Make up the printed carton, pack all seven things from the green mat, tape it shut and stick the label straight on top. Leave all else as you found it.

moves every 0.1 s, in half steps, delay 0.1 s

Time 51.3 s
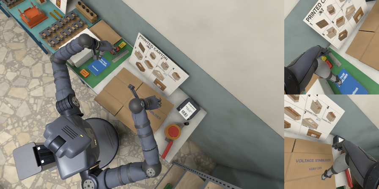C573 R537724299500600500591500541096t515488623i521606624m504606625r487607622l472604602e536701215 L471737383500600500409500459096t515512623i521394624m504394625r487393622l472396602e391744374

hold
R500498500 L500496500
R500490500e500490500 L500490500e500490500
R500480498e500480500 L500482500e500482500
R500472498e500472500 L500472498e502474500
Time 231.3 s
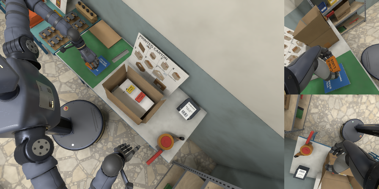C573 R514700235570557543451582470042t515518624i521575625m504575625r488576622l472578609e454683166 L446740367497600494424502565055t515489624i521420625m504420625r487420621l472423610e365676426

L566394454500502500500e593596501
L567408444e630592490
L569424434e651576479
L573440419e664554463
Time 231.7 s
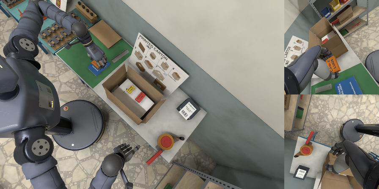C573 R514700235570557543451582470042t515518624i521575625m504575625r488576622l472578609e454683166 L460718356497600494425502566055t515489624i521420625m504420625r487420621l472423610e391695424

L576454406e664532448
L580470398500500500500
L584482395
L589490401
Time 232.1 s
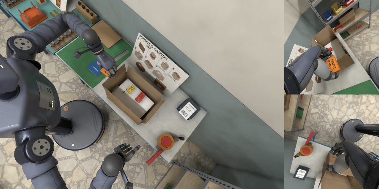C573 R514700235570557543451582470042t515518624i521575625m504575625r488576622l472578609e454683166 L476710338496600494425501566055t515489624i521420625m504420625r487420621l472423610e418700414

L592498408
L586514423
L574532437
L556554456
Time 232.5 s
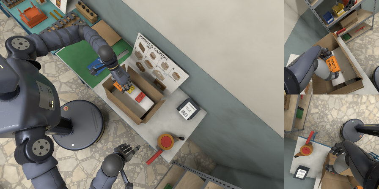C573 R514700235570557543451582470042t515518624i521575625m504575625r488576622l472578609e454683166 L497710317496600494425501566055t515489624i521420625m504420625r487420621l472423610e443700393

L540574470
L524598484
L509616495
L502620500
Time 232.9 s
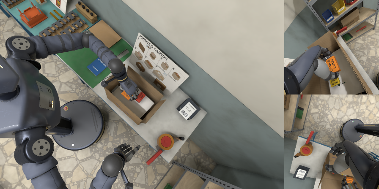C573 R514700235570557543451582470042t515518624i521575625m504575625r488576622l472578609e454683166 L505725310496600494425501566055t515489624i521420625m504420625r487420621l472423610e444706389

L500612502
L498588500
L498564500
L498542500
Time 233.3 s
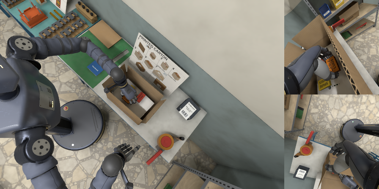C573 R514700235570557543451582470042t515518624i521575625m504575625r488576622l472578609e454683166 L505748310496600494425501566055t515489624i521420625m504420625r487420621l472423610e437717388

L498526502
L500510502
hold
hold
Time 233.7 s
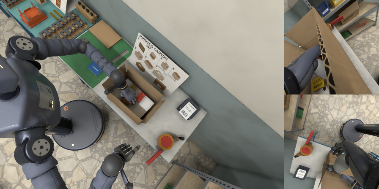C573 R514700235570557543451582470042t515518624i521575625m504575625r488576622l472578609e454683166 L505755310497600494425502566055t515489624i521420625m504420625r487420621l472423610e435720387

Lt499488499i499505499m500504499r501502500
L500496500t500496500i500502500m500501500r500501500
L500492500t500501500i500499500m500499500r500499500l500499500
L500486500t500502500i500498500m500498500r500498500l500497500
L498472500t500503500i500497500m500497500r500496500l500496500
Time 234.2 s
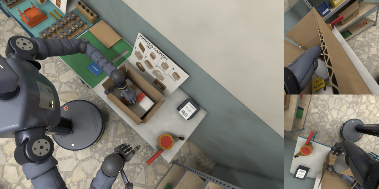C573 R514700235570557543451582470042t515518624i521575625m504575625r488576622l472578609e454683166 L505754310497600494425502566057t515491624i521419625m504419625r488420621l472423610e435719387

L498452500t500504500i500496500m500496500r500495500l500496500
L500420500t500507500i500492500m500491500r500491500l500488498e523462509
L500394500t500505500i500493500r500492500l500488498
L501380504
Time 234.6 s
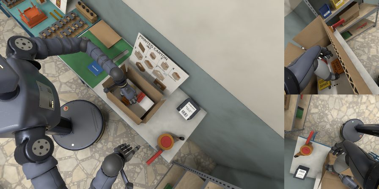C573 R514700235570557543451582470042t515518624i521575625m504575625r488576622l472578609e454683166 L505743310497600494425502566067t515495624i521413625m504413626r488413621l472416609e438715388

L499378508
L495392525
L490412546
L486440575t500499500
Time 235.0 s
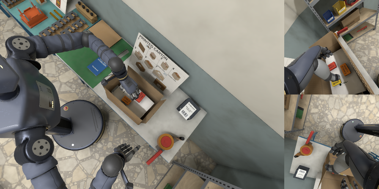C573 R514700235570557543451582470042t515518624i521575625m504575625r488576622l472578609e454683166 L505718313497600494425502566075t515498624i521409625m504408625r488408621l472407608e444703390

L483464597
L480486618
L478502632
L477508637
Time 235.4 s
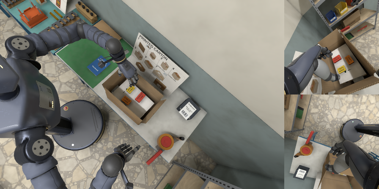C573 R514700235570557543451582470042t515518624i521575625m504575625r488576622l472578609e454683165 L501708333497600494425502566074t515498624i521409625m504408625r488408621l472407608e436699402

L477512637
L476520633
L477530626500502502500
L480546616
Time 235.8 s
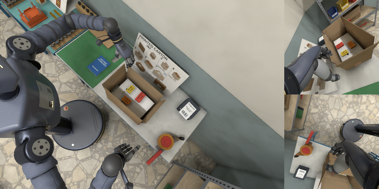C573 R514700235570557543451582470042t515518624i521575625m504575625r488576622l472578609e454683166 L496711363497600493425502566074t515498624i521409625m504408625r488408621l472407608e417698415

L483562607502504502500e438504521
L483582597502506502500e447508514
L486596589502508500500e458514506
L487608581502508500500
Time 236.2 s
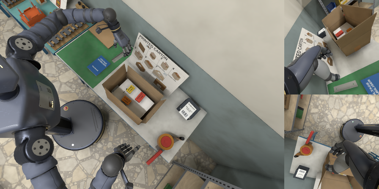C573 R514700235570557543451582470042t515518624i521575625m504575625r488576622l472578609e454683165 L492725387496600494427501568074t515498624i521409625m504408625r488408621l472407608e404699420

L487612577502508502500
L488610570500508502500
L490604560502508500500
L493592539
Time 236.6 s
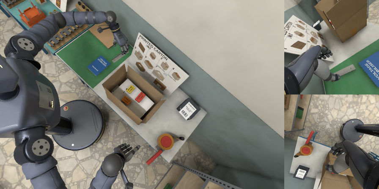C573 R514700235570557543451582470042t515518624i521575625m504575625r488576622l472578609e454683165 L489749405495600494431501572074t515498624i521409625m504408625r488408621l472407608e399705419

L497576519502502500500
L499554506
L500536500
L500518500
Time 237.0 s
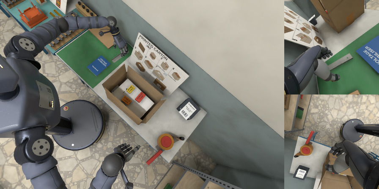C573 R514700235570557543451582470042t515518624i521575625m504575625r488576622l472578609e454683165 L488767410495600495433500574074t515498624i521409625m504408625r488408621l472407608e401711415

hold
hold
hold
L500500500t500492500i500508500m500508500r500509500l501513501
L500502500t500488500i500512500m500512500r500513500l501516501
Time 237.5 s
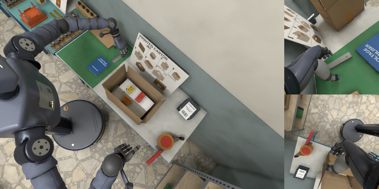C573 R514700235570557543451582470042t515518624i521575625m504575625r488576622l472578609e454683165 L488768410495600496433500574074t515497624i521409625m504409625r488408621l472407608e401711415

Lt500488500i500512500m500512500r500512500l500514501
L500502500t500489500i500512500m500512500r500512500
L500504500t500490500i500505500m500510500r500505500l500505500
Lt500492500i500505500m500505500r500505500
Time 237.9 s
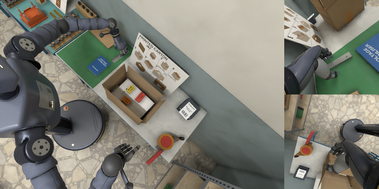C573 R514700235570557543451582470042t515518624i521575625m504575625r488576622l472578609e454683165 L488769410495600496433500574043t515483625i521425625m504425626r488425622l472424610e401712415

L500502500t500497500i500504500m500503500r500503500
L500502500i500502500r500503500
L500502500t500495499i500504499m500503499
L498502500t500499500i500501500m500501500
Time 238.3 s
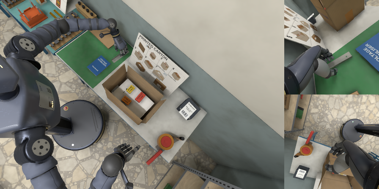C573 R514700235570557543451582470042t515518624i521575625m504575625r488576622l472578609e454683165 L488769410495600496433500574034t515478625i521429625m504429626r488429621l473427609e401712415

L498504500
hold
hold
hold
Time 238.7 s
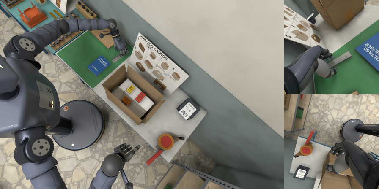C573 R514700235570557543451582470042t515518624i521575625m504575625r488576622l472578609e454683165 L488770410495600496433500574032t515476624i521430625m504430625r488429621l473427609e401712415

L500512500t500495500i500505500m500505500r500505500l500505500
L500524500
L500524500t500495500i500506500m500506500r500505500l500505500
L500518500t500495500i500506500m500506500r500505500l500505500
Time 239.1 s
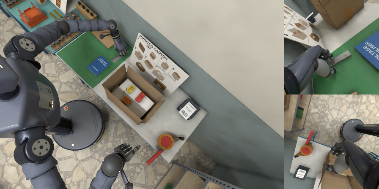C573 R514700235570557543451582470042t515518624i521575625m504575625r488576622l472578609e454683165 L488774411495600495433500574022t515472624i521435626m504435626r488434621l473432609e402713413

L500510500t500496500i500506500m500506500r500505500l500505500
Lt500496500i500506500m500506500r500505500l500505500
Lt500495500i500506500m500506500r500505500l500505500
Lt500495500i500506500m500506500r500505500l500505500
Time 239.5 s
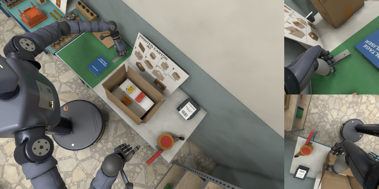C573 R514700235570557543451582470042t515518624i521575625m504575625r488576622l472578609e454683165 L488775410495600496433500574011t515467625i521441626m504442626r488439622l472438609e402714413

Lt500495500i500506500m500506500r500505500l500505500
Lt500495500i500506500m500505500r500505500l500505500
Lt500495500m500504499r500505500l500505500
Lt500499499m500502499r500506500l500506500
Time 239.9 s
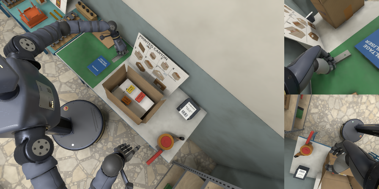C573 R514700235570557543451582470042t515518624i521575625m504575625r488576622l472578609e454683165 L488775410495600496433500574000t515462625i521448626m504448626r488445622l472444609e402714413

Lt501489496i499507497m500504498r500507500l500506500
Lt502478491i499512495m500506497
Lt503471486i498515493m501507496r501504498
Lr501505498
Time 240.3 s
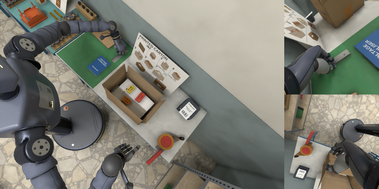C573 R514700235570557543451582470042t515518624i521575625m504575625r488576622l472578609e454683165 L488775411495600496433500574000t516461624i522449626m504450625r487451622l472451609e402714413

L500496498t503472487i497516493m501507497r501504498
L500480498
L500458498e492480515
L497434494
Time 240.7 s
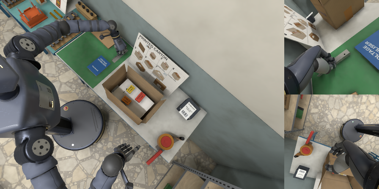C573 R514700235570557543451582470042t515518624i521575625m504575625r488576622l472578609e454683166 L488771410495600496433500574000t517460624i524449626m505450625r488452622l472451609e401712415

L490420483500498500500
L481408464500496500500
L470404448498496500500
L465402438498494500500
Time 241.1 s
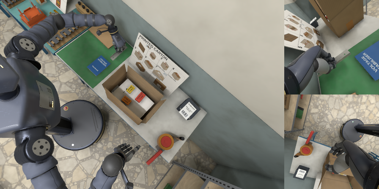C573 R514700235570557543451582470042t515518624i521575625m504575625r488576622l472578609e454683166 L484751403495600496431500572000t517460624i524449626m505450625r488452622l472451609e394705420

L467400438500494500500i495517492r501504498
L474400443500494500500
L480400446498494500500
L490408445498494500500e509472509
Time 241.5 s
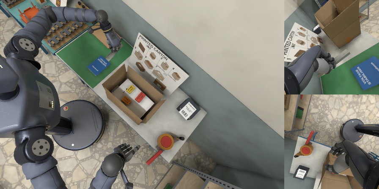C573 R514700235570557543451582470042t515518624i521575625m504575625r488576622l472578609e454683166 L478729390496600496428500569000t516460624i522448626m505450625r488452622l472451609e388697423

L502416441498494500500e527480504
L517430433498496500500
L530446423498496502500
L546460413
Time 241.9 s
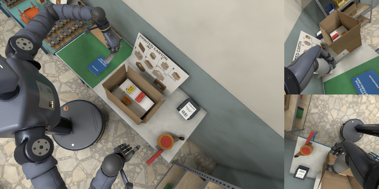C573 R514700235570557543451582470042t515518624i521575625m504575625r488576622l472578609e454683166 L481714375495600495425500566000t516460624i522448626m505450625r488452621l472451609e399695423

L559472401
L567484391
L573490385
L572492381
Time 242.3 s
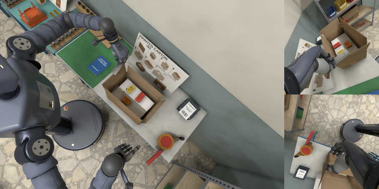C573 R514700235570557543451582470042t515518624i521575625m504575625r488576622l472578609e454683166 L495710352494600495425499566000t516460624i522448626m505450625r488453621l472451609e423698412

L567492377t501474487i498519491
L567492377
L570494381
L575498390
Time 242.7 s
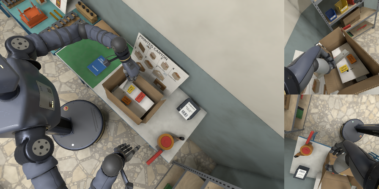C573 R514700235570557543451582470042t515518624i521575625m504575625r488576622l472578609e454683166 L508708329494600495425499566000t516459624i520448626m505450625r488453621l472451609e440697399

L575504401
L567520418
L559536435
L544560453
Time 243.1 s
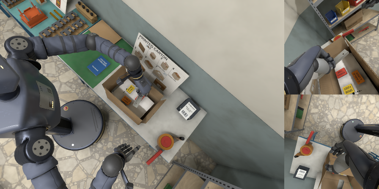C573 R514700235570557543451582470042t515518624i521575625m504575625r488576622l472578609e454683166 L524711308494600495425499566000t516459624i519448626m505450625r488453621l472451609e455694379

L532578469
L518600485e490540485
L508612497
L503614504500498498500
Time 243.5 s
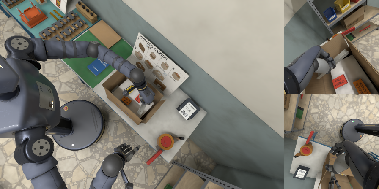C573 R514700235570557543451582470042t515518624i521575625m504575625r488576622l472578609e454683165 L530732301495600495425499566000t516459624i519448626m505450625r488453621l472451609e455702370

L498606502
L498582502
L498558500
L500538500
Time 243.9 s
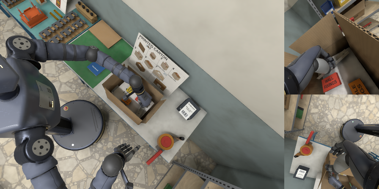C573 R514700235570557543451582470042t515518624i521575625m504575625r488576622l472578609e454683165 L530751301495600495424500565000t516459624i519448626m505450625r488453621l472451609e451710368

L500522500t501475488m500506497r500502499
L498510500
hold
hold
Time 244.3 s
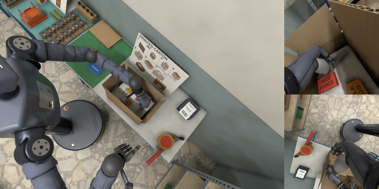C573 R514700235570557543451582470042t515518624i521575625m504575625r488576622l472578609e454683165 L530754301495600494424500565000t515460624i519448626m505450625r488453621l472451609e451712368

hold
Lt500487495i500510496m500503498r500501499
L500498502t500499500i500500501m500501500r501500500
L500494502t500501500i500498500m500498500r500498500l500498500
L500486500t500502500i500497500m500497500r500497500l500497500
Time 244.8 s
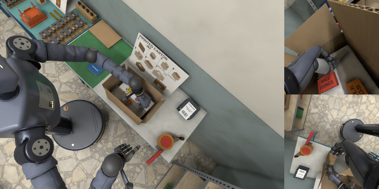C573 R514700235570557543451582470042t515518624i521575625m504575625r488576622l472578609e454683165 L530754302495600495424500565000t515462624i519446626m504450626r488453621l472450609e451712368

L500468500t500503500i499497500m500496500r500496500l500496500
L500450500t500508500i500491500m500490500r500487501l500488500
L500420500t500516500i501485500m500483501r500483500l500482500
L500394500t500522500i501481500m500481500r500475501l500477500e522448513
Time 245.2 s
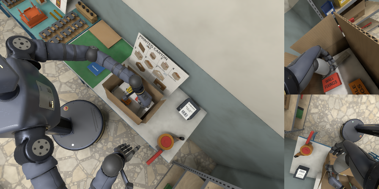C573 R514700235570557543451582470042t515518624i521575625m504575625r488576622l472578609e454683165 L530742301495600495424500565017t515470624i519437626m504439626r488440621l472438609e453707369

L496378503t500525500i501480500m500475500r500475500l499477501
L493376507t500525500i501474499m500473499r500474500l500477498
L481392521t500525499i501476500m500478501r500477501l501479495
L465416537t500526494i501473495m500474497r500478498l501481492
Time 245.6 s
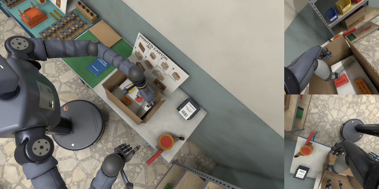C573 R514700235570557543451582470042t515518624i521575625m504575625r488576622l472578609e454683166 L529719303496600495424500565072t515497625i520411626m504410626r488411622l471411609e456697371

L448444560t500522492i500475489m500473490r500472491l500477486
L435466580t500523487i500472483m500475487r500470483l498474479
L423490602t499518487i500484488m500481486r500479486
L420504616t498511491i500489491m500488491
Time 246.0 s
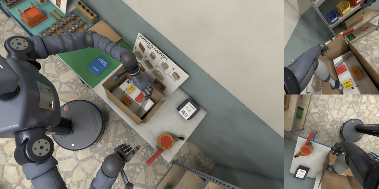C573 R514700235570557543451582470042t515518624i521575625m504575625r488576622l472578609e454683166 L514708320496600495424501565096t515531612i521375611m504376613r488374608l470378587e448696389

L425510628t500505495r500495496l499497496e409510602
L434510637t501502497e402504595
L441512642t501501498
L445516643500496502500
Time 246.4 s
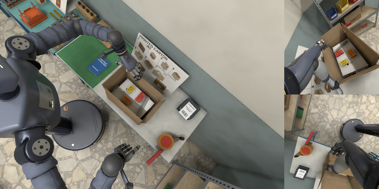C573 R514700235570557543451582470042t515518624i521575625m504575625r488576622l472578609e454683166 L501710346496600495424501565096t515536606i521371607m504370609r488369604l470376585e432698406

L452522634500488502500
L458530619502478502500
L462542600502466502500
L463552582502456502500
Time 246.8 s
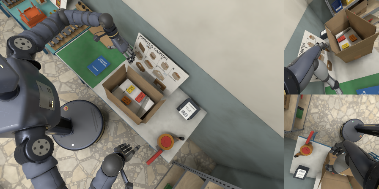C573 R514700235570557543451582470042t515518624i521575625m504575625r488576622l472578609e454683166 L490717376496600494414500552096t515536606i521371607m504370609r488369604l470377585e404697421

L465562564502448500500
L467570549504440499500
L463572540504436501500
L460574534502434502500
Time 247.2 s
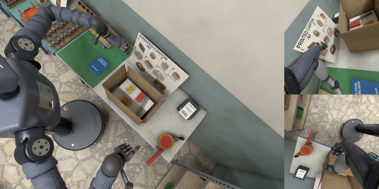C573 R514700235570557543451582470042t515518624i521575625m504575625r488576622l472578609e454683166 L483729387498600495401499516096t515536606i521371607m504370609r488369604l470376585e389696424

L458574528502434500500
L453574523502434500500
L446574516504432501500
L438574507504434499500
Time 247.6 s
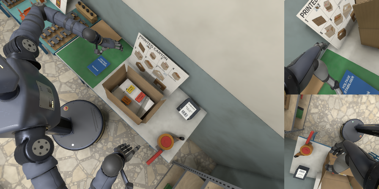C573 R514700235570557543451582470042t515518624i521575625m504575625r488576622l472578609e454683166 L473746393500600496406499466096t515536606i521371607m504370609r488369604l470376585e378696424

L425574486502438500500
L417572467502446502500
L430570461502464502500
L451566465502482500500
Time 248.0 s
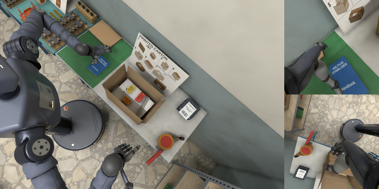C573 R514700235570557543451582470042t515518624i521575625m504575625r488576622l472578609e454683166 L455764388502600499430500429096t515536606i521371607m504370609r488369604l470376585e372706420

L475554479e494524487
L493538495500498502500
L500520500
hold
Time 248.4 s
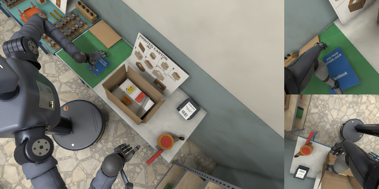C573 R514700235570557543451582470042t515518624i521575625m504575625r488576622l472578609e454683166 L452772385501600499432500426096t515536606i521371607m504370609r488369604l470376585e371710417

hold
L500498500
hold
hold
L500516500
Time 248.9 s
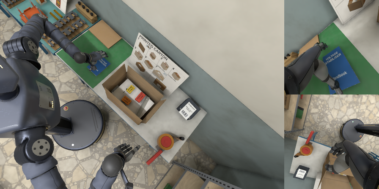C573 R514700235570557543451582470042t515518624i521575625m504575625r488576622l472578609e454683166 L452772385501600499432500426096t515536606i521371607m504370609r488369604l470376585e371710417

L500530498
L498532498
L498526498
L500518500
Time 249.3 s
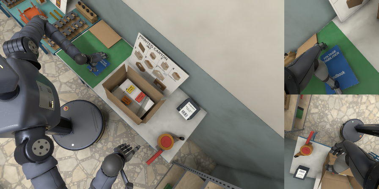C573 R514700235570557543451582470042t515518624i521575625m504575625r488576622l472578609e454683166 L452778385501600499432500426096t515536606i521371607m504370609r488369604l470376584e371713416

L500512500
hold
L500504500
hold
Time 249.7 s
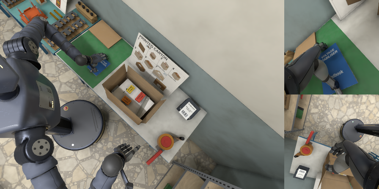C573 R514700235570557543451582470042t515518624i521575625m504575625r488576622l472578609e454683166 L452780385501600499432500426096t515537605i521371607m504370609r488369604l470376584e371714415

hold
R489500552502500498500e543528530 Lt500496505i500504504m500504504r500505504l501504505
R480502604503500493500e581542561 Lt500488511i500512510m500512510r500512510l502510510
R479502626503500492500e593524574 Lt500490509m500512509r500512510l502505505
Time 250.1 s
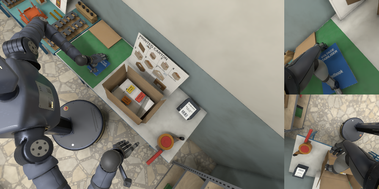C573 R512700243570556544452583471042t515518624i521575625m504575625r488576622l472578609e457685168 L451780385501600499432500426096t515536607i521373609m504371610r488372607l470378587e371714415

R477502626505500493500e585496573 L498504500t500497502i500498498m500501499r500503502l501500500
R477502622505500493500e582486581 L488508490t500496501i500498496r500499499
R477504620505498493500e577484590 L476508475i500498497
R475506621505498493500e573478599 L462504457t500493505i500505503m500503502r500503501l501503503
